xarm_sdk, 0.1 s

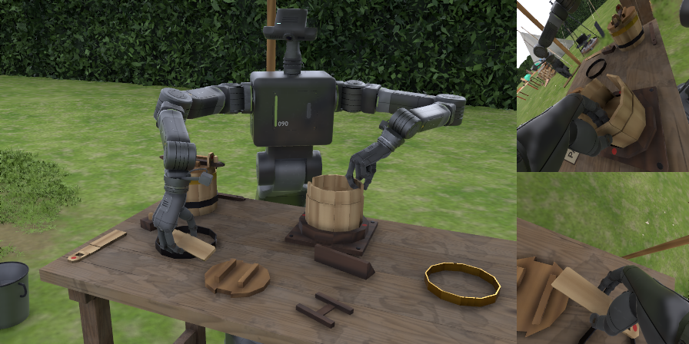R 605 -370 94, -31 33 -89, 57 -68 -46, 38, tips 16 19 124, 23 72 125, 7 72 125, -10 43 56, -22 42 51. L 402 143 154, 1 -7 -100, -5 100 -7, 14, tips 14 -32 125, 24 -61 125, 7 -61 125, -10 -43 57, -22 -41 51. Base. Camera 1738 -306 638, -95 10 -31, 11 99 0
right.set_servo_cartesian([604.7, -370.1, 93.9, -152.9, 1.3, 40.9])
right.set_gripper_position(340)
right.move_thumb(15.5, 18.9, 124.4)
right.move_index(23.3, 72.3, 125.0)
right.move_middle(6.6, 72.3, 125.4)
right.move_ring(-10.1, 43.4, 55.5)
right.move_little(-21.9, 41.6, 50.7)
left.set_servo_cartesian([402.2, 143.3, 154.1, -175.9, 0.7, -177.2])
left.set_gripper_position(124)
left.move_thumb(14.3, -31.9, 124.7)
left.move_index(23.7, -60.9, 125.3)
left.move_middle(6.6, -60.9, 125.2)
left.move_ring(-9.9, -42.7, 56.9)
left.move_little(-21.8, -41.0, 51.1)
base.move(0.0, 0.0, 0.0)

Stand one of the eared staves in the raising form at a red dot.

right.set_servo_cartesian([597.1, -317.9, 115.1, -144.5, 3.0, 35.6])
right.set_gripper_position(213)
right.move_thumb(16.1, 29.5, 123.1)
right.move_index(23.3, 66.7, 123.8)
right.move_middle(6.4, 66.8, 124.1)
right.move_ring(-10.4, 42.8, 55.7)
right.move_little(-21.2, 40.8, 51.3)
left.set_servo_cartesian([404.2, 139.8, 187.2, -174.8, 2.1, -176.9])
left.set_gripper_position(187)
left.move_thumb(14.8, -29.0, 124.7)
left.move_index(23.8, -64.8, 125.3)
left.move_middle(6.6, -64.6, 125.2)
left.move_ring(-9.9, -42.6, 59.8)
left.move_little(-21.2, -39.6, 54.1)
base.move(0.0, 0.1, 0.0)
